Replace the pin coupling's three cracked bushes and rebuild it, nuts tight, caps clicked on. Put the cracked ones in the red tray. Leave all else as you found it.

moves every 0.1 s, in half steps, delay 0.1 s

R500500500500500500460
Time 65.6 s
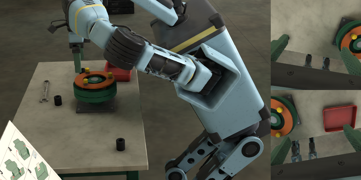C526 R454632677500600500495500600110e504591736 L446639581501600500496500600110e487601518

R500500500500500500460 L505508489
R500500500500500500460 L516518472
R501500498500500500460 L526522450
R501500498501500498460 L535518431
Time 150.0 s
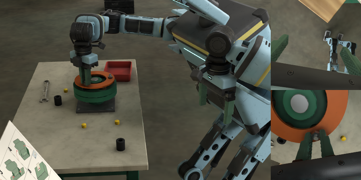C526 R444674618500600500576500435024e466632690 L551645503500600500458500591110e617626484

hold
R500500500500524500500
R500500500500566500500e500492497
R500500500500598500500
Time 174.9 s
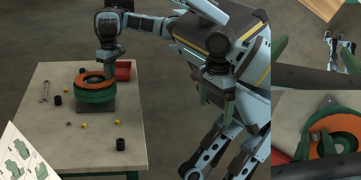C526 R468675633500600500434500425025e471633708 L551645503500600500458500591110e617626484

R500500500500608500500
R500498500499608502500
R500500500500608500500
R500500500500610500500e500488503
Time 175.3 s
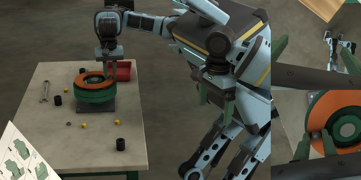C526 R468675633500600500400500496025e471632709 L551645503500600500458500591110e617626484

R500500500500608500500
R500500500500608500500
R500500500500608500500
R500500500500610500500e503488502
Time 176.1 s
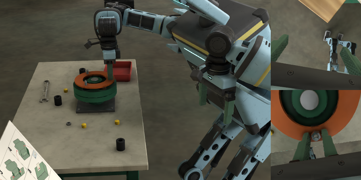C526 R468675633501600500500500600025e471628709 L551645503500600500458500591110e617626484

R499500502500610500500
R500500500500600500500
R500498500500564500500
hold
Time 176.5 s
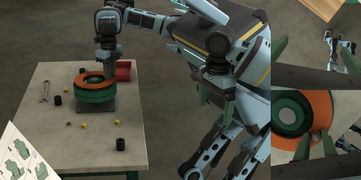C526 R468675633500600500568500573025e472627709 L551645503500600500458500591110e617626484

hold
R500500500500500500500
hold
R500502500500500500483
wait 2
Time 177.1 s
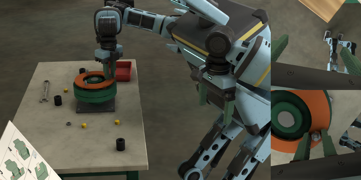C526 R468675633500600500571500570017e472627709 L551645503500600500458500591110e617626484

hold
R500500500500492500500
R500500500500454500500
R500500500500412500500e500500500
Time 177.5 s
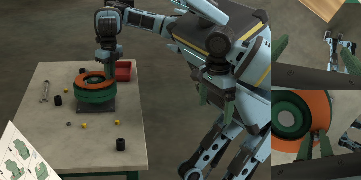C526 R468675633500600500567500574016e472627709 L551645503500600500458500591110e617626484

R500500500500390500500
R500500500500386500500
R500500500501386498500
R500500500501388498500e498506499
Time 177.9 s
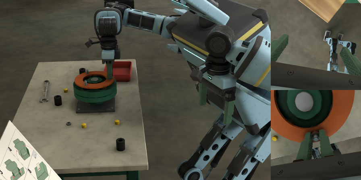C526 R468675633500600500494500600016e472628709 L551645503500600500458500591110e617626484

R500500500501388498500
R500500500501386498500
R502500501501388498500e498506499
R502500501501388498500
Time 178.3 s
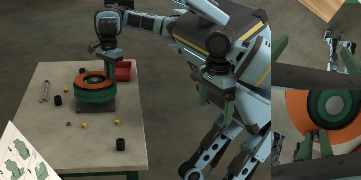C526 R468675633500600499422500562016e471630709 L551645503500600500458500591110e617626484

R500500500501386498500
R500500500501386498500e498506496
R500500500503388500500
R500500500503388500500
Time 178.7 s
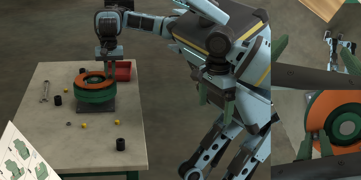C526 R468675633500600499401500484016e471632709 L551645503500600500458500591110e617626484

R499500502501386498500e498506499
R499500502501386498500
R499500502501386498500
R500500500500386500500e500504497
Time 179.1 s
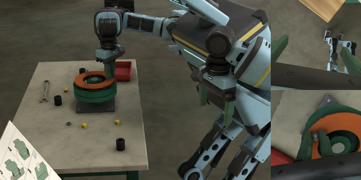C526 R468675633500600500446500416016e471633709 L551645502500600500458500591110e617627484

R500500500500388500500
R500500500501388498500
R500500500501388498500e498506499
R500500500500386500500
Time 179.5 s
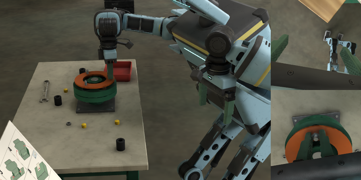C526 R468674633500600500527500404016e470635708 L551645503500600500458500591110e617626484

R500500500500386500500
R498500499500394500500e500500497
R498500499500434500500
R500500500500476500500
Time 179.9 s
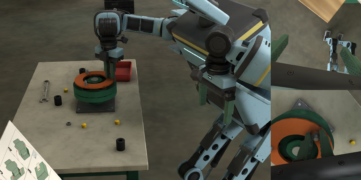C526 R468674633500600500587500450016e470636708 L551645503500600500458500591110e617626484

hold
hold
R500500500500500500510
R498500499500500500509
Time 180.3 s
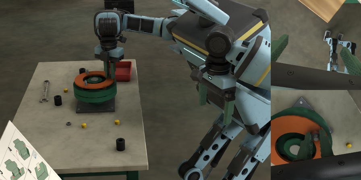C526 R468674633500600500589500454016e470636708 L551645503500600500458500591110e617626484

hold
R500500500
R502500501500508500500
R500500500500544500500
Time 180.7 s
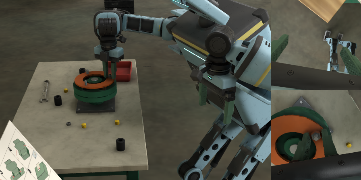C526 R468674633500600500589500453025e470636708 L551645503500600500458500591110e617626484

R500500500500584500500
R500500500500606500500
R500500500500608500500e501488498
R500500500500608500500
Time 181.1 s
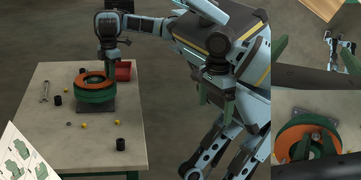C526 R468674633500600500545500411025e470636708 L551645503500600500458500591110e617626484

R500500500500608500500
R500500500500608500500
R500500500502610501500e500492500
R500500500502610501500
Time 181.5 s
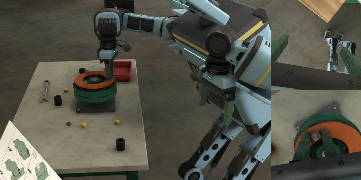C526 R468674633500600500467500405025e471634709 L551645503500600500458500591110e617626484

R500500500500608500500
R500498500499608502500e502490504
R500500500499608502500
R500500500500608500500
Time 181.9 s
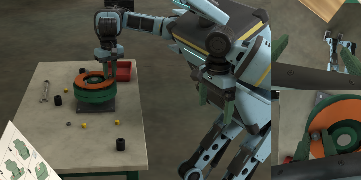C526 R468674633500600500409500458025e471632709 L551645503500600500458500591110e617626484

R500500500500610500500e500494503
R500500500500610500500
R500500500500608500500e500488500
R500500500500608500500
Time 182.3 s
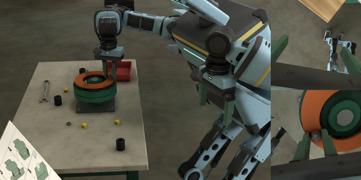C526 R468674633500600500407500537025e471631709 L551645503500600500458500591110e617626484

R500500500499608502500
R500500500500610500500e503490502
R500500500500608500500
R500500500500608500500
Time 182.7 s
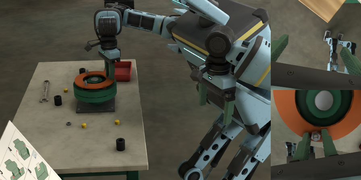C526 R468674633500600500462500593025e471629709 L551645503500600500458500591110e617626484

R500500500499608502500
R500500500499610502500e503488502
R500500500500610500500
R500500500500608500500
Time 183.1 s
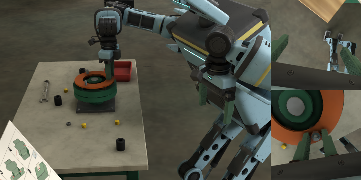C526 R468674633500600500540500591025e472627709 L551645503500600500458500591110e617626484

R500500500500600500500
R500500500500564500500
hold
R500500500500504500500
